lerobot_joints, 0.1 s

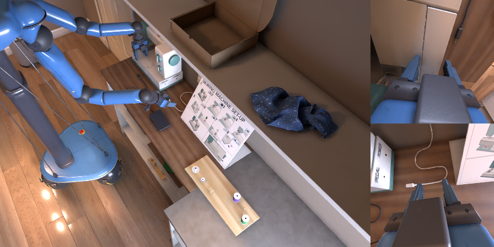R joints 34 8 84 29 -57 -44, 576 -436 866, 71 3 -71, 3 -100 0, 50. L joints -21 44 41 0 -85 -69, 631 -1 877, 0 0 -100, -100 1 0, 62. Torso joints 737. Base. Camera -1 -1394 2168, 34 48 -81, 82 -58 0
{"right_j1.pos": 33.8, "right_j2.pos": 8.2, "right_j3.pos": 84.4, "right_j4.pos": 29.5, "right_j5.pos": -57.4, "right_j6.pos": -43.8, "right_grip.pos": 53, "left_j1.pos": -21.4, "left_j2.pos": 43.9, "left_j3.pos": 41.0, "left_j4.pos": 0.1, "left_j5.pos": -84.8, "left_j6.pos": -69.4, "left_grip.pos": 66, "t1.pos": 736.6, "forward.pos": 0.0, "left.pos": 0.0, "turn_left.pos": 0.0}

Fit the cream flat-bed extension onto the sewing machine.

{"right_j1.pos": 33.7, "right_j2.pos": 8.2, "right_j3.pos": 84.4, "right_j4.pos": 29.4, "right_j5.pos": -57.4, "right_j6.pos": -43.8, "right_grip.pos": 53, "left_j1.pos": -21.4, "left_j2.pos": 44.1, "left_j3.pos": 40.7, "left_j4.pos": 0.1, "left_j5.pos": -84.7, "left_j6.pos": -69.4, "left_grip.pos": 66, "t1.pos": 736.5, "forward.pos": 0.0, "left.pos": -0.1, "turn_left.pos": 0.0}
